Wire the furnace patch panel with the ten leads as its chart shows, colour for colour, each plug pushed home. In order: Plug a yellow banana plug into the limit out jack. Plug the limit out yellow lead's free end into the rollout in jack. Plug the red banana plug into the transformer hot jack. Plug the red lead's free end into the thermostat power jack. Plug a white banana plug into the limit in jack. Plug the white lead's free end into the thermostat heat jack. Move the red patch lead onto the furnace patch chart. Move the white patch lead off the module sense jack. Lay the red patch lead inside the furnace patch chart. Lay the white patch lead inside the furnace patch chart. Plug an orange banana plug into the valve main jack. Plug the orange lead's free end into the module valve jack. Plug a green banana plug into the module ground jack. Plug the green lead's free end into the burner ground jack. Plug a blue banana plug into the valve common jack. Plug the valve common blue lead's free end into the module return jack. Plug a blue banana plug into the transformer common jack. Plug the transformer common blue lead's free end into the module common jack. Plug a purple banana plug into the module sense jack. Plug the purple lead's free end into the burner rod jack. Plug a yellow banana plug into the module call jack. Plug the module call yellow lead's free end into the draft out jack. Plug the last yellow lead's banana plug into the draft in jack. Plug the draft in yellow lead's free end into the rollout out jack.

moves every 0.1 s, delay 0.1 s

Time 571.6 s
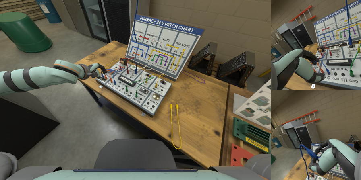C554 R516494348424547545551500586003t515527590i516547592m506537553e598513292 L457589343536592517504516401036t513485604i520436605m506436605e376546278 E500549

hold
hold
hold
hold
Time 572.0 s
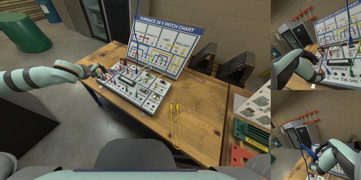C554 R516494348424547545551500586003t516526590i517547592m506537553e598513292 L457589343536592517504516401036t513485604i520436605m506436605e376546278 E500549

hold
hold
hold
hold
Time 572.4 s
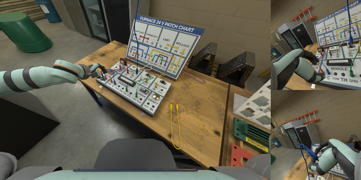C554 R516494348424547545551500586003t516526590i517547592m506537553e598513292 L457589343536592517504516401036t513485604i520436605m506436605e376546278 E500549

hold
hold
hold
hold
hold
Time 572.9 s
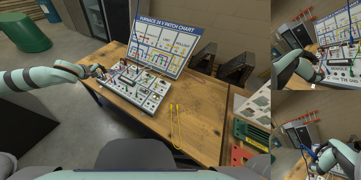C554 R516494348424547545551500586003t516526590i517547592m506537553e598513292 L457589343536592517504516401036t513485604i520436605m506436605e376546278 E500549

hold
hold
hold
hold
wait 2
